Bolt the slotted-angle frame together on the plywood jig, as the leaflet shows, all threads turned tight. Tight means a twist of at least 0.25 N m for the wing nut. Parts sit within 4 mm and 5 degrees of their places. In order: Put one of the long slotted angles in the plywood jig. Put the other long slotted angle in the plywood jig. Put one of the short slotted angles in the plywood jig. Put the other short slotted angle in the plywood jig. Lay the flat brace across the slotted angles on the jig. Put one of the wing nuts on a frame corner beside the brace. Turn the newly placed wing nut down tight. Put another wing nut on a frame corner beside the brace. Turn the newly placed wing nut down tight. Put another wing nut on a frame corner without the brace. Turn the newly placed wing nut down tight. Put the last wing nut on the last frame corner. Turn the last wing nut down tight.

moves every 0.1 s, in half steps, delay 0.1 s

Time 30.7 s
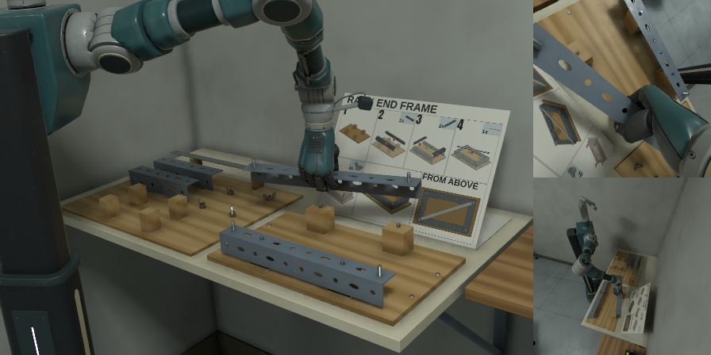C520 R531631592527579555465562429005t515534623i520554624m503556624r488551621l473560609e503522529

R579516482500532498500
R549534487500522498500
R522550493
R506556496
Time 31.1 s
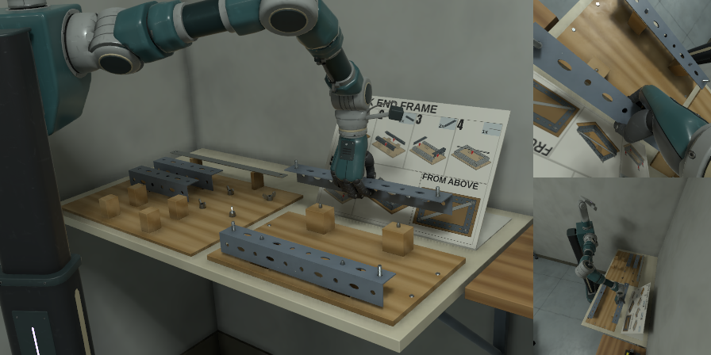C520 R548637588539579548450562439005t515534623i520554624m503555624r488551621l473560609e506527532

R496550496
R494536498
R494516498
Rt499527489i500489496
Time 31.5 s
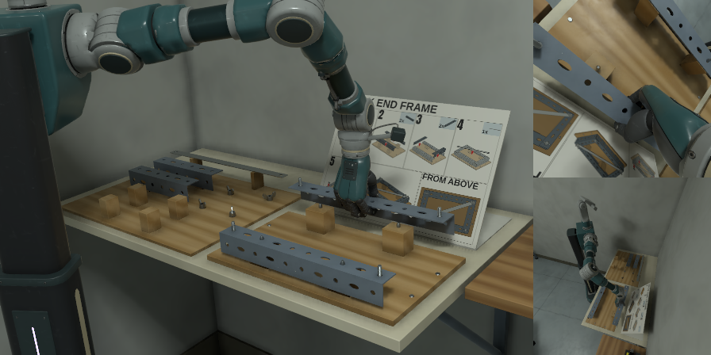C520 R548647588539579548451562439005t515534623i520554624m503555624r488551621l473560609e509532537

R496496496
hold
R496496498500502502500
hold
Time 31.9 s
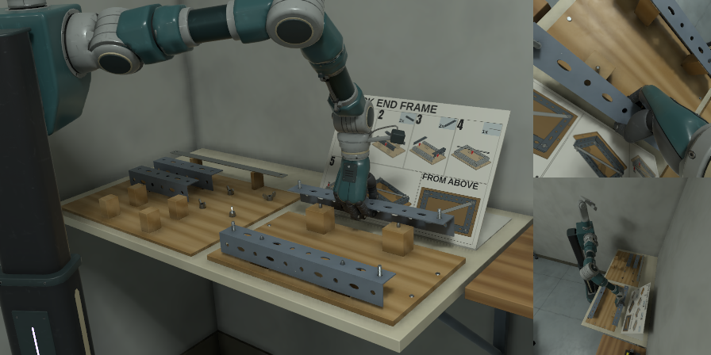C520 R548648588539579548451562439006t515534623i521554624m503555624r488551621l473560609e509533538

hold
hold
hold
R496494500
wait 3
R487496487
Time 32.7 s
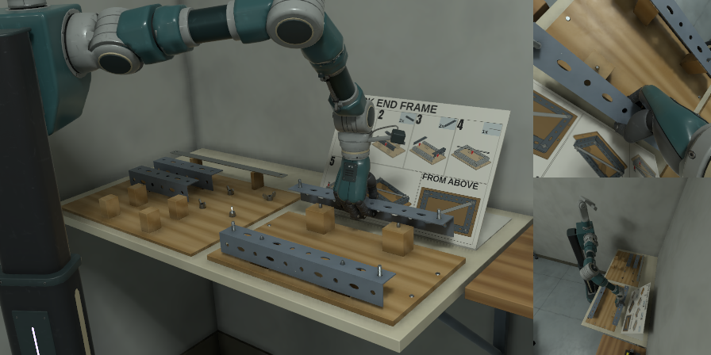C520 R548647588539579548450562439006t515534623i521554624m503555624r488551621l473560609e509533538

R481500475500498500500
R476502469
R478502471502498502500
R483504479
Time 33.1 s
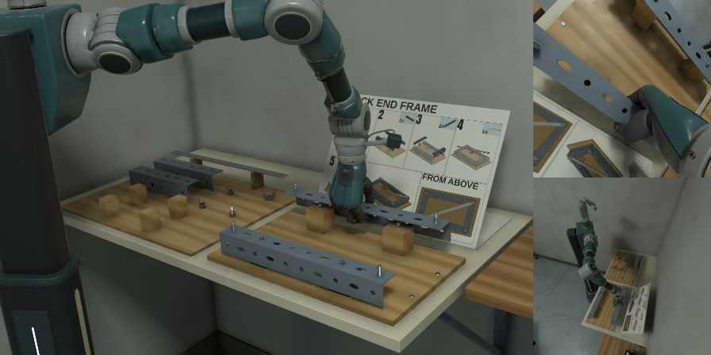C520 R545649584538579548450562439006t515534623i521554624m503555624r488551621l473560609e508531536

R489506487
R494508494
R496510498
R496510500i499490497r500498499l500497499
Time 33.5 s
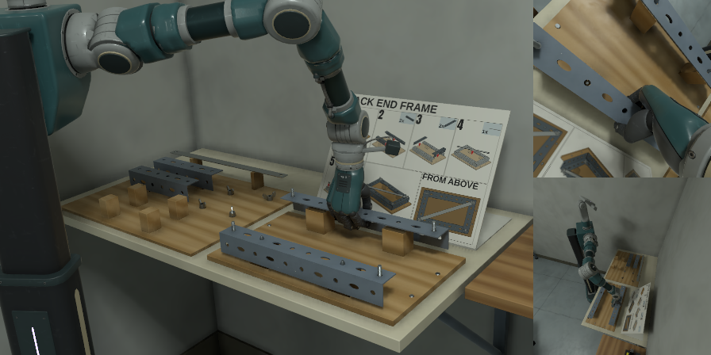C520 R544651581538579549450562439006t515534623i521554624m503555624r488551621l473560609e508531536

R494508498
R496502498
hold
hold
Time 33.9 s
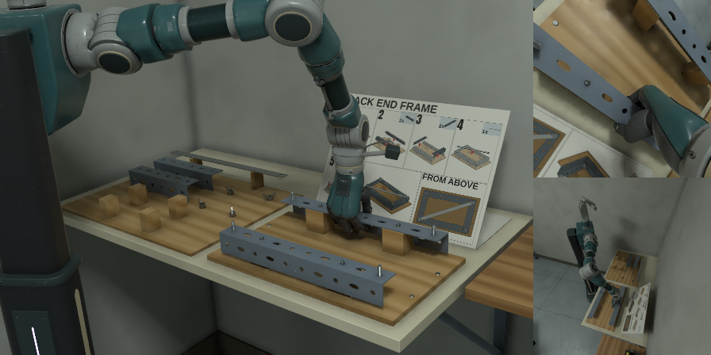C520 R543653582537579549450562439006t515534623i521554624m503555624r488551621l473559608e509532537

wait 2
R496500500502500498500t499515495i500495498m501495498r500499500l500499500
Rt501500500i500499500m500499500r500499500l500499500
R498498500504500498500t500499500i500501500m500501500r500501500l500501500
R498498500504500496500t500499500i500502500m500502500r500502500l500502500
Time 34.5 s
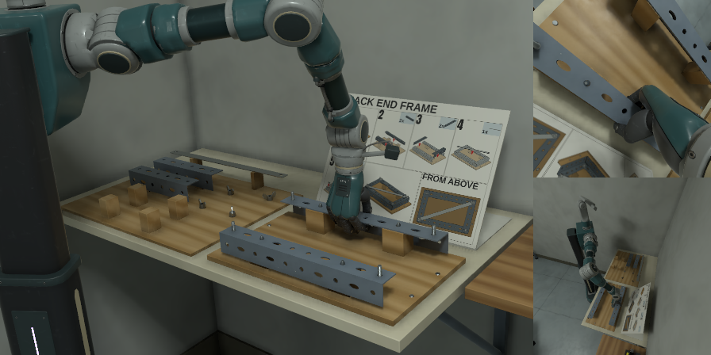C520 R543653581538578549450562439008t515532623i521554624m503555624r488551621l473558608e509532537

R496496500504500494500t499500499i500503500m500503500r500503500l500503500
R496494500504502494500t499499499i500503500m500504500r500504500l500504500
R496492498508502494500t499492500i500513500m500512500r500511500l500510501
R494490496510502491500t500484501i500517501m500515501r500516500l499515501
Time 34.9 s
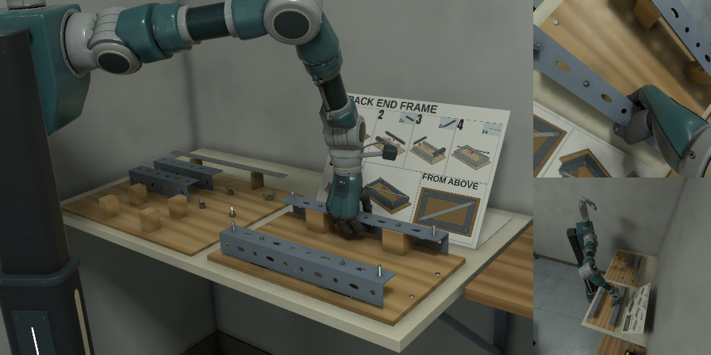C520 R543652582541576551452565441013t515530623i521558625m503558624r488554621l473561608e508531537

R492486494509502489500t500481501i500520501m501516501r500520501l499516501
R492484492509502489500t500488501m501514501l500511500e493488486
R487484491510500491500t500496500r500512500l500508500
R481482487508500494500r500507500
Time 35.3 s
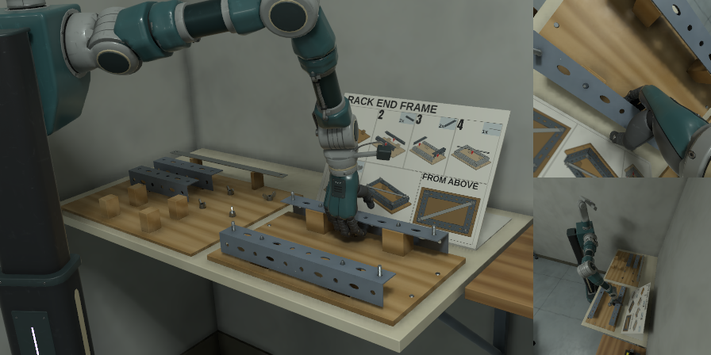C520 R543650581546569555456572447050t515512624i521578626m504576625r488574622l472579609e507528535

R475484477i500501500
R472484473
R470474472496500504500
R470456474490500509500
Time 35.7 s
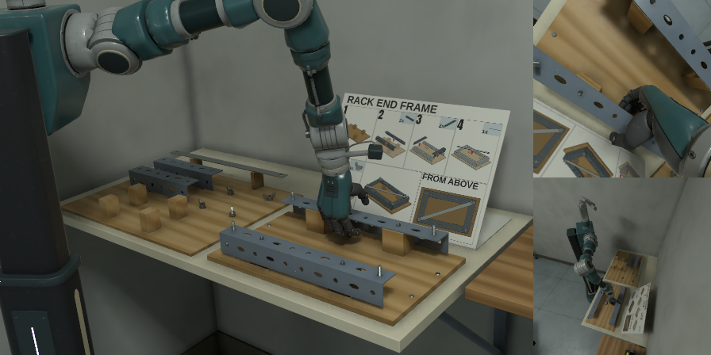C520 R539646576548566558458575449053t515513624i521580626m504581625r488581622l472583609e505523531

R479428485483500513500
R486408503479500517500t500502501r500499500l500499500
R466408532479500519500t500501501i500499500m500499500e479470481
R439426559481500517500e494486500
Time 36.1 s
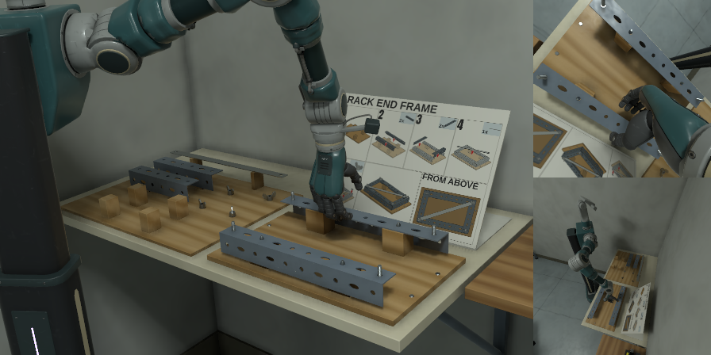C520 R535633572542576550452565442053t515513624i521581626m504581625r488581622l472583609e499513526

R416460579485500511500e513504523
R405488585488500507500e526522537
R399504590492500504500e537546544
R397506590492502502500
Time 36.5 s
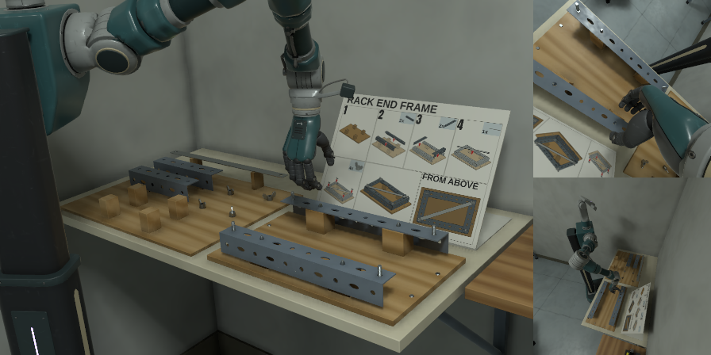C520 R519623586535584541447554435051t515514625i521580626m504580625r488580622l472582609e500512529

R397504590492502502500
R397504588494500504500
R399504588494500504500
R399504586494500504500
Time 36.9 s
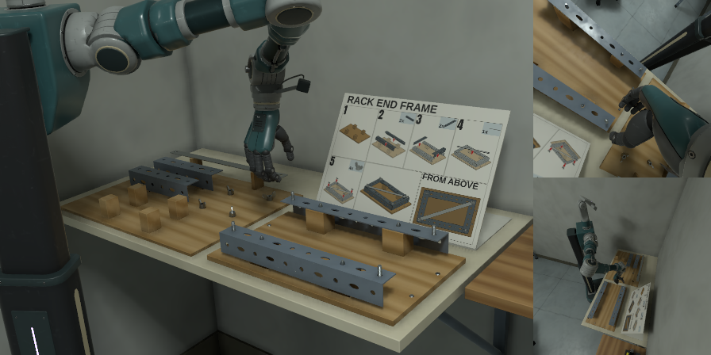C520 R498624605533587535445548432051t515514625i521580626m504580625r488580622l472582609e509528541

R397504588494502502500
R397504588492502502500
R397506586492500504500
R397506586494500504500e467604618
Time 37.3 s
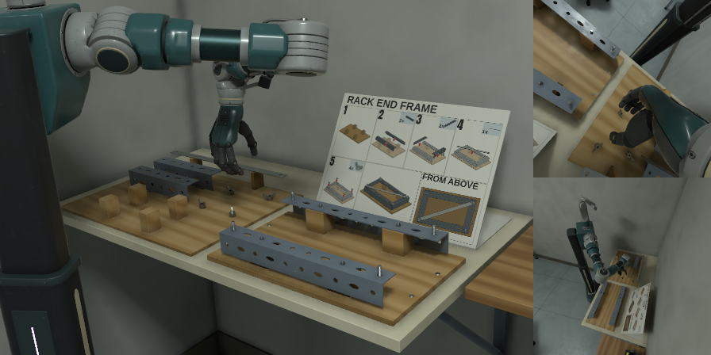C520 R476625623531590530443543430051t515514625i521580626m504580625r488580622l472582609e511556560

R397504586494502502500
R397502586494502502500
R397504584494500504500
R397504584494500504500e430534614
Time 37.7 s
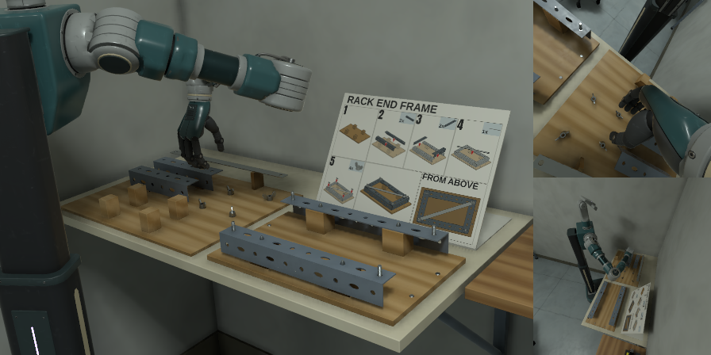C520 R455626641529592525441538429051t515514625i521580626m504580625r488580622l472582609e502576586

R399504584494500504500e428512612
R399504584494500502500e426496608
R400510582494502502500e420490601
R406516577494502504500
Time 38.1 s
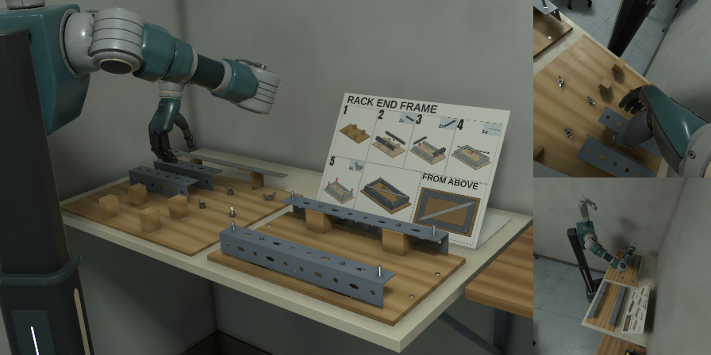C520 R433628659526594520440532427051t515514625i521580626m504580625r488580622l472582609e486581610

R429540556
R458560532498500502500
R483558511
R496542500
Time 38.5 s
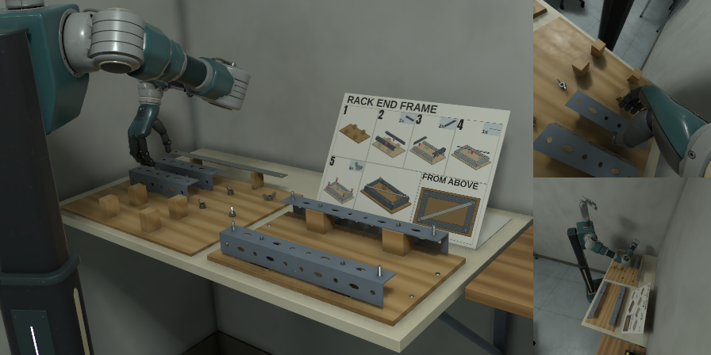C520 R418635672525596516439528426051t515514625i521580626m504580625r488580622l472582609e470582623

R498522498
hold
hold
hold
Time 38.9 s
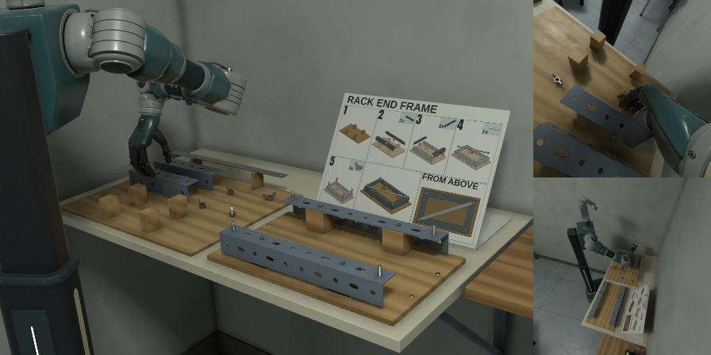C520 R418641672525596516439528426051t515514625i521580626m504580625r488580622l472582609e469584623

hold
hold
hold
R500500496
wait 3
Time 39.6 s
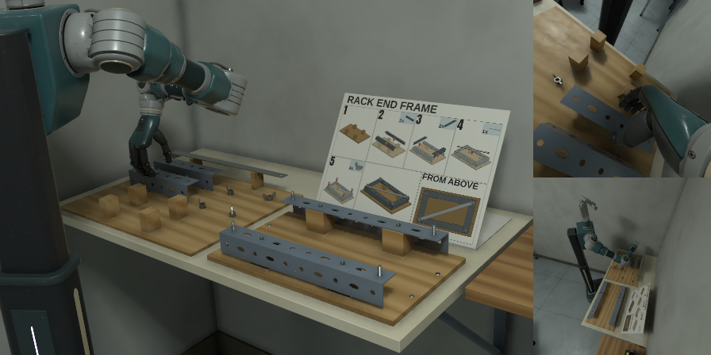C520 R418641672525596516439528426051t515514625i521580626m504580625r488580622l472582609e469584622

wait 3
R502516498502500500500
R504530498502500502500
R504534496
R500526498
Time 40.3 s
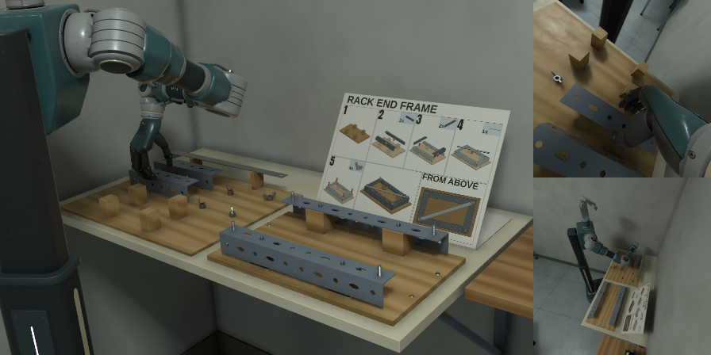C520 R419644672524596517439528426051t515514625i521580626m504580625r488580622l472582609e469585621

R496516498
hold
hold
Rt500499500i500497500m500497500r500497500l500498500
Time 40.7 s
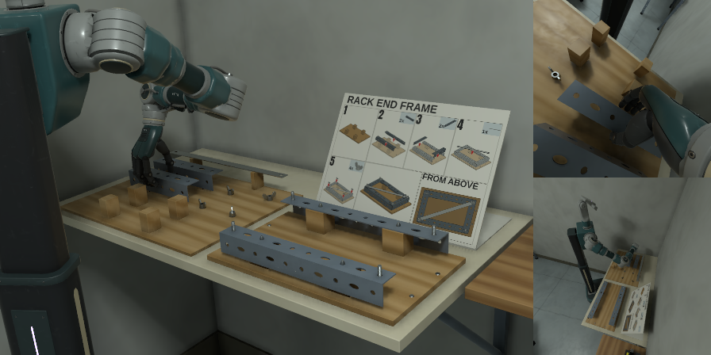C520 R419648672524596517438528426052t515513625i521580626m504580625r488580622l472582609e469587621

Ri500495500m500495500r500495500l500496500
Ri500495500m500495500r500495500l500496500
Ri500495500m500495500r500495500l500496500
Ri500494500m500495500r500495500l500496500
Ri500494500m500495500r500495500l500496500
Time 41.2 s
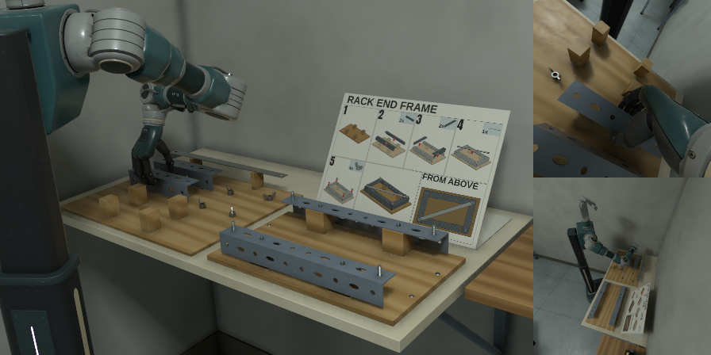C520 R419648672524596517438528426047t515513625i521574626m504575625r488575622l473578609e469587621

Rt501506499i500497499m500499499r500495500l500494500
Rt502520497i500492498m500497499l500495500
Rt503532493i499485496m500493498r500496499l500496500
Rt503534491i499483495m500491497r500494498
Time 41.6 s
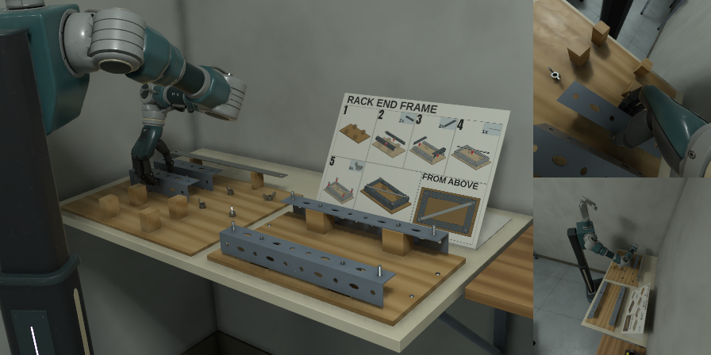C520 R419648672524596517438528426043t515514624i521571625m504572625r488570622l473571609e469587621

Rt502530492m500490497r500495498l500498500
Rt502528492i500481495m500489497r500496499l500495500
Rt502529491l500495500
Rt502531490i499480495m501489497l500495500
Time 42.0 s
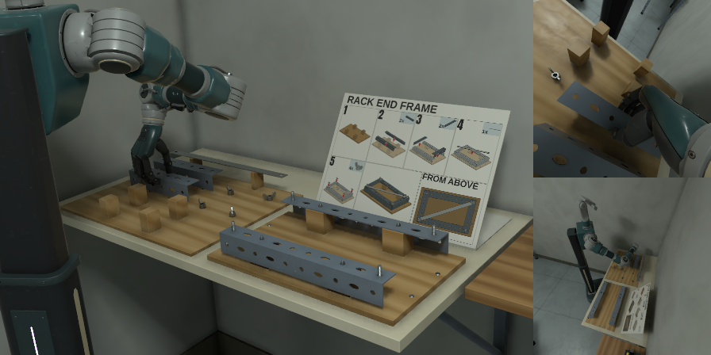C520 R418648671524596517439529426033t516522624i521570625m504570625r487569621l473568609e469587621

Rt502532489i499480494m501489497
hold
Rt503533489m500489497l500498499
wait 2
R500490498
R498472498
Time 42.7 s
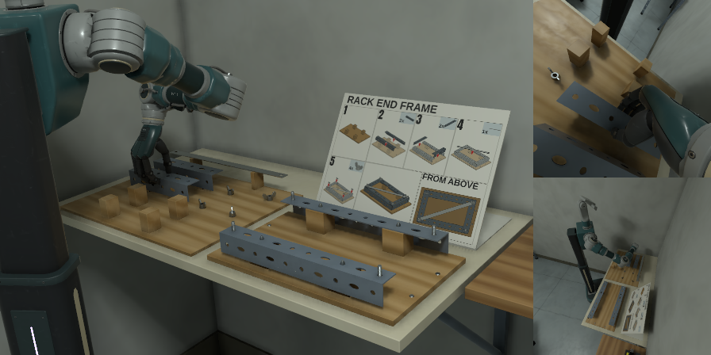C520 R418648671524596517439528426033t516521624i521569625m504570625r487569621l473563609e468587621

R496446498
R496426494
R503406484502506500500
R514400469500514500500
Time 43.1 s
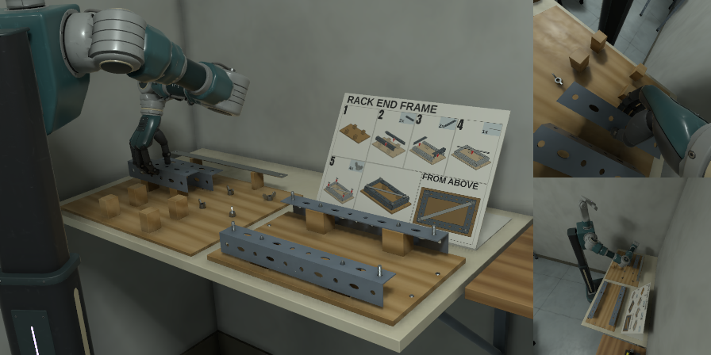C520 R418639671524596517439528426033t516521624i521569625m504569626r487569621l473562608e471584622

R541424442500532500500
R567464414500550498500
R582488399498558498500
R582494399498558500500t502533489i499480494m500489496l500501501
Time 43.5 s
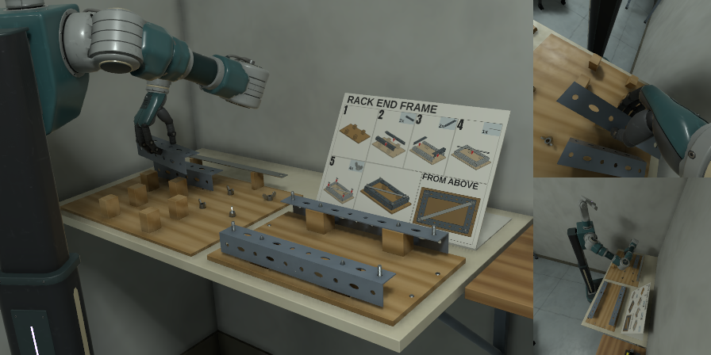C520 R427624660527595512424529442033t516521624i521569625m504569626r487569621l473562608e485579612

R581494401500558500500
R581494401500558500500
R582494399500558500500
R584494399498558500500
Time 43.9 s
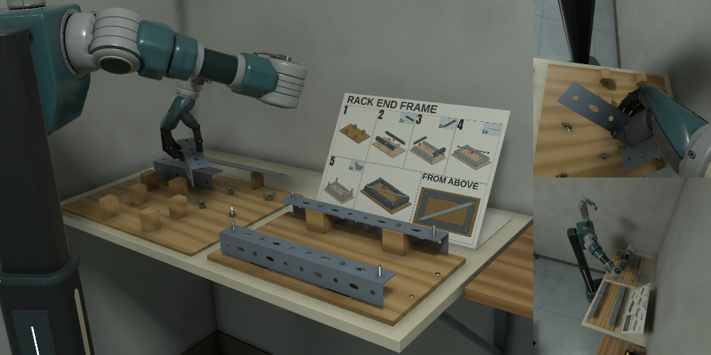C520 R445623638529596500407528478033t516521624i521569626m504569625r487569621l473563609e504573584

R584494399498558500500
R584494399500558498500
R584492399500558498500
R583492401500558500500
